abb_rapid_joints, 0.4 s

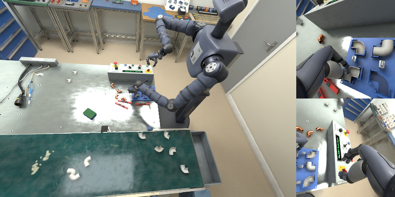R joints 83 31 -103 134 45 -105 128, 401 -106 276, -1 1 -100, 91 -43 -1, 31, tips 15 24 125, 24 70 126, 7 70 125, -10 40 66, -21 40 59. L joints 33 18 -53 74 41 -58 -4, 526 55 43, -17 8 -98, -71 68 17, 0, tips 15 -39 125, 17 -52 126, 7 -44 68, -10 -41 61, -22 -40 55. Torso joints 826. Base. Camera 506 752 1011, -9 -56 -83, -99 -2 13
T_ROB_R: MoveAbsJ [82.9,31.1,-103.3,134.1,45.3,-105.2,128.2], vmax, fine, tool0;
T_ROB_R: g_MoveTo 30.9;
T_ROB_R: Set_thumb [15.4,24.1,124.7];
T_ROB_R: Set_index [23.7,70.0,125.5];
T_ROB_R: Set_middle [6.6,70.0,125.3];
T_ROB_R: Set_ring [-9.9,40.4,66.1];
T_ROB_R: Set_little [-21.1,39.6,59.3];
T_ROB_L: MoveAbsJ [32.7,17.9,-52.5,74.3,41.5,-57.6,-4.2], vmax, fine, tool0;
T_ROB_L: g_MoveTo 0.0;
T_ROB_L: Set_thumb [15.2,-39.3,125.0];
T_ROB_L: Set_index [16.6,-52.4,125.9];
T_ROB_L: Set_middle [6.7,-43.9,68.5];
T_ROB_L: Set_ring [-9.6,-41.4,60.7];
T_ROB_L: Set_little [-21.5,-40.3,55.1];
Set_torso [826.1];
Set_base [0.0,0.0,0.0];

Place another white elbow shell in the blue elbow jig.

T_ROB_R: g_MoveTo 31.0;
T_ROB_R: Set_thumb [15.3,24.1,124.8];
T_ROB_R: Set_index [23.7,69.7,125.5];
T_ROB_R: Set_middle [6.6,69.8,125.2];
T_ROB_R: Set_ring [-9.9,40.4,66.2];
T_ROB_R: Set_little [-21.7,39.6,58.6];
T_ROB_L: MoveAbsJ [32.4,17.3,-52.7,72.1,41.5,-56.0,-5.2], vmax, fine, tool0;
T_ROB_L: Set_thumb [15.9,-44.9,123.5];
T_ROB_L: Set_index [17.6,-49.4,124.9];
T_ROB_L: Set_middle [6.7,-43.9,68.7];
T_ROB_L: Set_ring [-9.7,-41.1,60.8];
T_ROB_L: Set_little [-21.2,-39.8,55.5];
Set_base [0.1,0.0,0.0];
